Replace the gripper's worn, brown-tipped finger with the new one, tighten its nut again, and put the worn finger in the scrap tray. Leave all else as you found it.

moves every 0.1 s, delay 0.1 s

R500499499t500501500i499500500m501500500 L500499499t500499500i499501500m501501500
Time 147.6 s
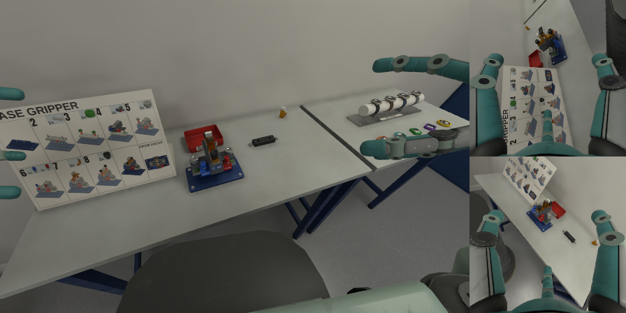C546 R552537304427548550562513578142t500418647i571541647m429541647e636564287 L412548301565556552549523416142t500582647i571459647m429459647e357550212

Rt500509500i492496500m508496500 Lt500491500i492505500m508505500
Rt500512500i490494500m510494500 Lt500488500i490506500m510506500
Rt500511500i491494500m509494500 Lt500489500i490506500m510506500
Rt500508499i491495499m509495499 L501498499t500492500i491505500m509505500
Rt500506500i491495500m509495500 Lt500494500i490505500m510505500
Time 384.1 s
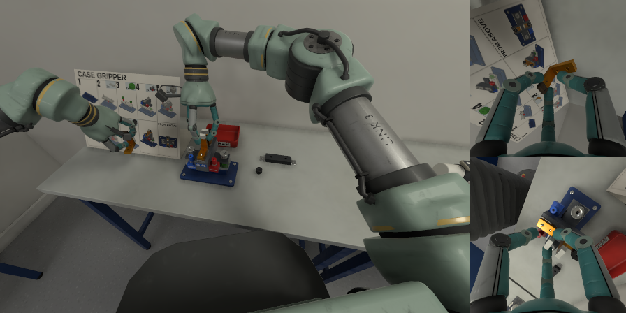C547 R475582350499594466517534593028t500474647i516509649m481510649e535528331 L410591360496585553506553415024t500526647i516493648m484493648e369549274

R514467498502514495500t500504500i502501500m498502500
R527479498504523492500i505503499m498502499
R538496499505530490500i504502499m499501499
R542511499506535490500i502502499m500500499e548507508
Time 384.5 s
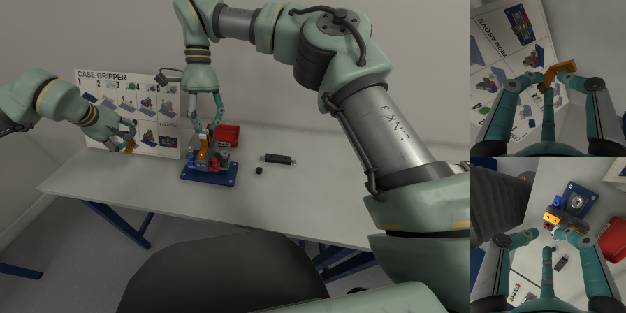C547 R479572350499595468532530590032t500475647i519511648m478512648e539521330 L410591360497585553506553415024t500526647i516493648m484493648e369549274

R539516500506536490500m501500500e544512507
R534519499505537490500m501500500
R531520499505537491500
R529520498506537491500i500499500
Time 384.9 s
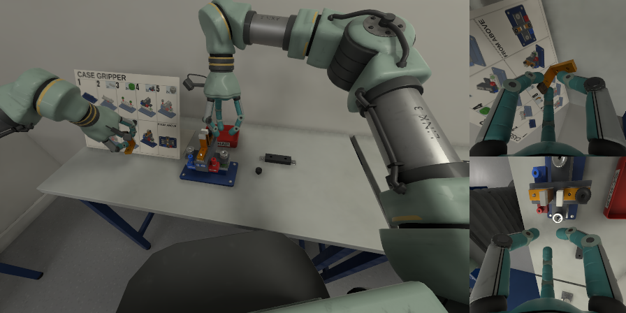C547 R493577351499597476570518569033t500476647i521513647m479512647e556524332 L410591360496585553506553415024t500526647i516493648m484493648e368549274

R528521498506537492500
R527521499506537493500
R527522499506538494500
R527524499506538495500
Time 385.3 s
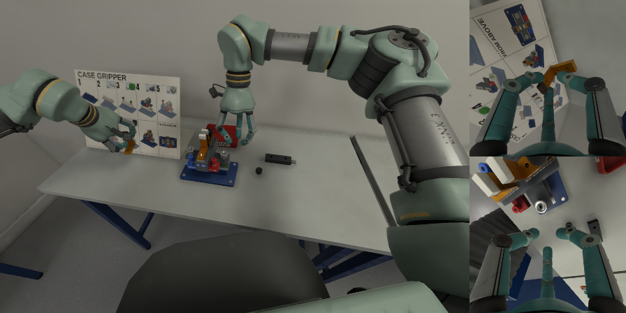C547 R503585351499599484595506531033t500476647i521512647m479512647e568529332 L410591360497585553506553415024t500526647i516493648m484493648e369549274

R526525499506538495500
R526527499506538496500
R526528499506537496500
R527532499506536498500
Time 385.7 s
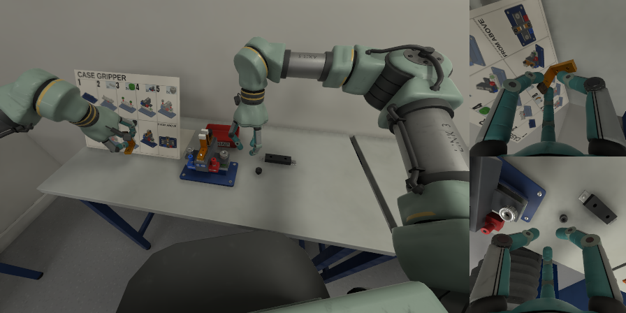C547 R512594351500600491599499484033t500476647i521512647m479512647e578535332 L410591360497585553506553415024t500526647i516493648m484493648e368549274

R525534499505534498500
R520533498504528499500
R513527498503520499500
R507516499502511500500
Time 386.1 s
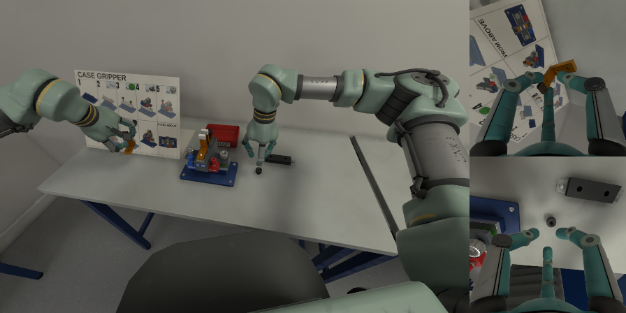C547 R520607352500600498583499445033t500476647i521512647m479512647e587544330 L410591360496585553506553415024t500526647i516493648m484493648e368549274

hold
R501500499
hold
hold
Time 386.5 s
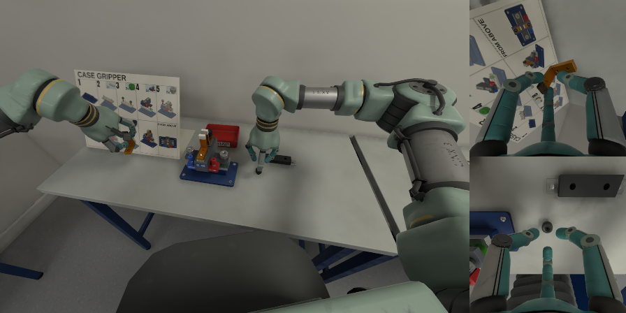C547 R522611352500600500578500437033t500476647i521512647m479512647e589547330 L410591360496585553506553415024t500526647i516493648m484493648e368549274

hold
hold
hold
R500499499
R499499500
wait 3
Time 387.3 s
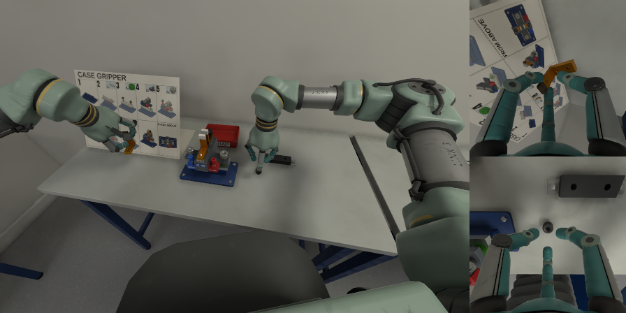C547 R522611352500600500578500437033t500476647i521512647m479512647e589547330 L410591360496585553506553415024t500526647i516493648m484493648e368549274

R501505499
R500513499
R500520500
R500522500
R501520500
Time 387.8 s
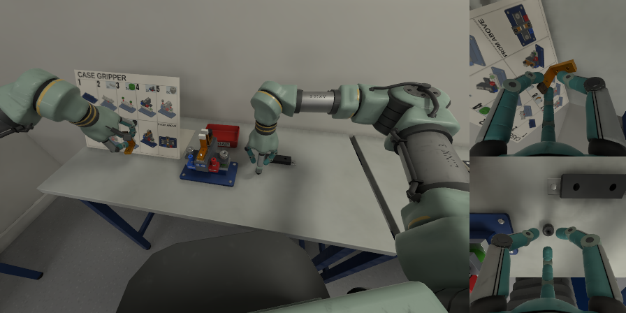C547 R521615352500600500578500437033t500476647i521512647m479512647e588549331 L410591360496585553506553415024t500526647i516493648m484493648e368549274

R501517500
R501510499
hold
hold
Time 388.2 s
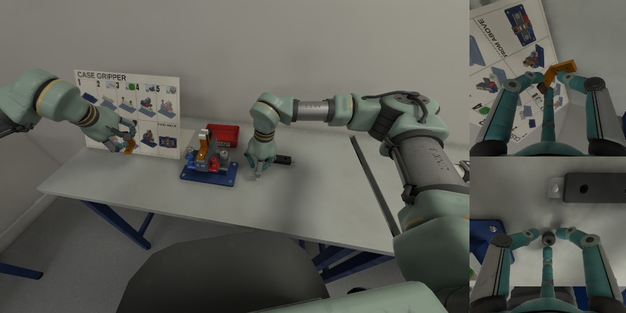C547 R521622352500600499578500437033t500476647i521512647m479512647e588553331 L410591360496585553506553415024t500526647i516493648m484493648e368549274

hold
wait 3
Rt500505500i495497500m505497500
hold
Rt500505500i495497500m505497500
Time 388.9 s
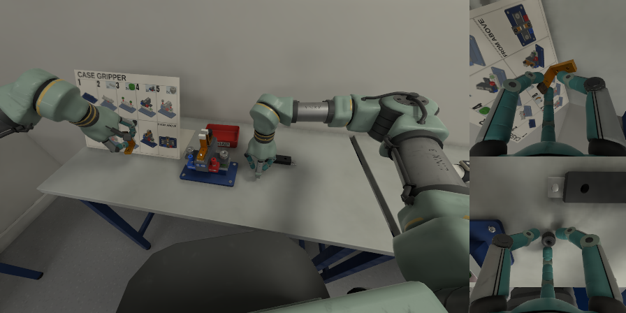C547 R521622352500600500578500437029t500478647i519511647m481511647e588554331 L410591360496585553506553415024t500526647i516493648m484493648e368549274

Rt500502499i496498498m504498498
Rt500505498i493496497m507496497
Rt500507497i490495495m510495495
hold
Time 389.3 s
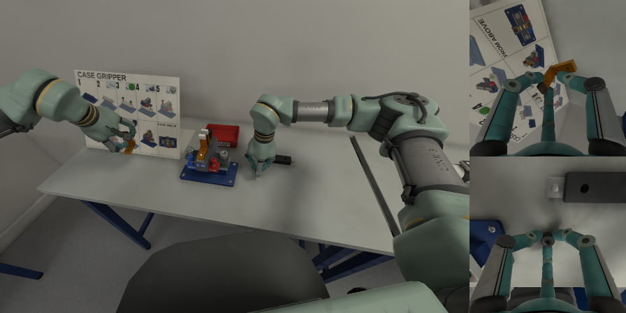C547 R521622352500600500578500437021t500481646i516508646m484509646e588554331 L410591360496585553506553415024t500526647i516493648m484493648e368549274

hold
R500490499
R498480499
R490466497501499500500
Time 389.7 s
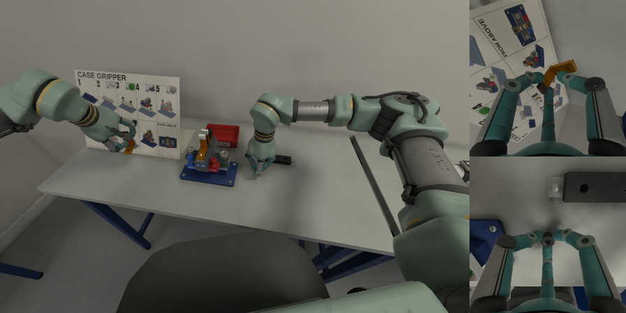C547 R521621352500600500578500437019t500483646i515508646m485508646e588553331 L410591360496585553506553415024t500526647i516493648m484493648e368549274

R482458495500498500500
R473451493500497500500
R468448493500497500500
R464448492500497500500
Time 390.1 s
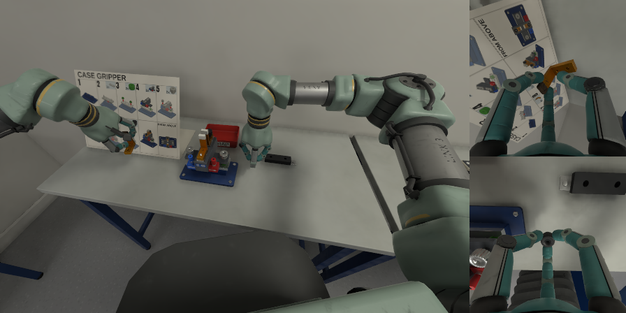C547 R514606351500600500579500439019t500483646i515508646m485508646e584545332 L410591360496585553506553415024t500526647i516493648m484493648e368549274

R463449491500496500500e464471504
R462450491500496500500e461473503
R461451491500495500500
R459453490500496500500
